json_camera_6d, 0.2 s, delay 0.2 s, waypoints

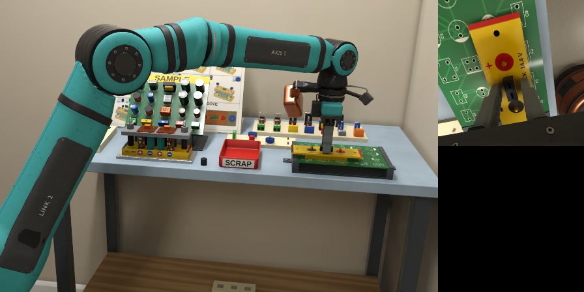R 272 0 1297, -3 95 32, -13 31 -94, 28. Camera 1312, 3 -95 -32
{"arm": {"position": [0.272, 0.000, 1.297], "rotation": [0.992, 0.067, -0.111, -0.127, 0.312, -0.942], "gripper": 0.028}}

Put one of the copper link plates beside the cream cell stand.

{"arm": {"position": [0.271, -0.004, 1.296], "rotation": [0.992, 0.067, -0.112, -0.127, 0.312, -0.941], "gripper": 0.028}}
